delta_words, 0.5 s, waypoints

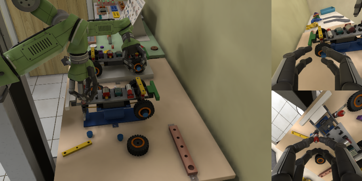R -182 499 662, 1 100 -1, 54 0 84, 9, tips 19 -13 146, 18 12 146, -18 7 145, -18 -3 146. L 7 508 902, 27 42 -87, -95 26 -16, 26, tips 18 21 147, 18 -21 146, -18 -21 147, -18 21 146. Base. Camera 670, 0 58 81, 100 0 0

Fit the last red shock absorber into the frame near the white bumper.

R left 3 down 4 away 2 tipleft 1 close 9t500516493i500477488m500478488r500524486 L right 1 down 1 away 1 tipaway 0 close 1t501500499i500501500m500501499r500500500 B500499500
